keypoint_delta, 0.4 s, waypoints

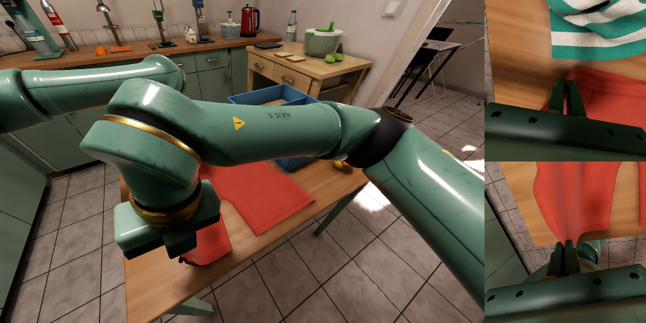R -103 289 86, -16 98 -9, 85 18 49, 4. L -195 329 360, -15 99 -1, 87 14 47, 7. Base. Head 3 46. Camera 399, 0 72 70, 100 0 0

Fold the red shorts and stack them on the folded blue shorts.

R536474522489494492481496488 L523486509489499501482494498 B500500500
